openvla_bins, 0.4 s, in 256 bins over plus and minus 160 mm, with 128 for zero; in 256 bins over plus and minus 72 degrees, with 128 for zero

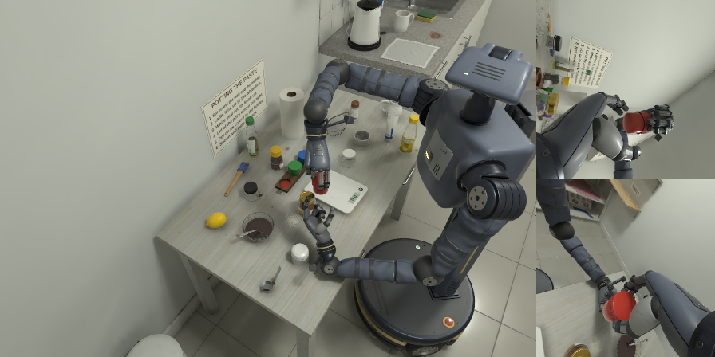R 172 2 1201, 6 67 74, 2 74 -68, 49, tips 14 13 124, 24 77 125, 6 78 126, -11 43 56, -22 42 51. L 175 85 1233, 25 -87 -43, 74 46 -49, 70, tips 15 -4 124, 24 -89 125, 6 -89 126, -10 -40 66, -21 -39 60. Base. Camera 1957, -7 -68 -73

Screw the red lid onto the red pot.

138 124 113 127 115 114 91 128 128 128 128 128 128 128 128 128 128 128 128 128 128 128 132 101 117 134 133 126 186 128 128 128 128 128 128 128 128 128 128 128 128 128 128 128 128 128 128
